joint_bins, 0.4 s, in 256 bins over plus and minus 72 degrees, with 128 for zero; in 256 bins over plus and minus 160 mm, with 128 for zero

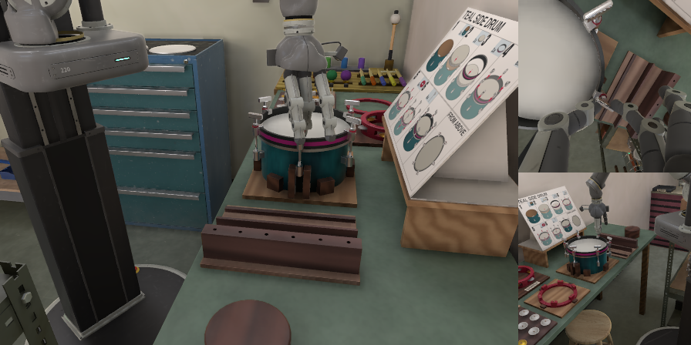R joints -66 40 -37 109 13 43 41, 512 275 182, 12 -10 -99, 80 -58 16, 13, tips 0 -17 176, 30 95 176, 0 20 180, -30 96 176. Torso joints 891. Base. Camera 954 -342 468, -59 65 -47, 75 66 -2

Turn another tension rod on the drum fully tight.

135 122 137 132 124 120 106 0 128 126 129 128 128 128 128 125 125 128 127 128 128 128 128 128
